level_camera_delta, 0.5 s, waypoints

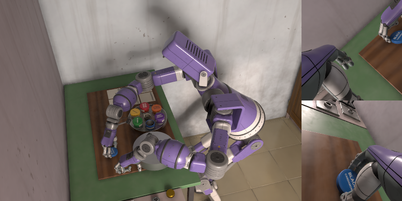R -274 1372 1139, 0 100 0, -41 0 -91, 52, tips 15 11 125, 24 78 125, 6 78 125, -10 40 61. L -161 1280 947, 0 100 0, 100 0 1, 79, tips 15 1 125, 24 -93 126, 6 -94 126, -10 -40 66. Base. Camera 1396, -3 67 75, 100 5 0

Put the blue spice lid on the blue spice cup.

R534451528502501500485t501516499i499492499m500492499r500501496 L500500500500500499501t500500500i500500500m500500500r500500500 B500500500
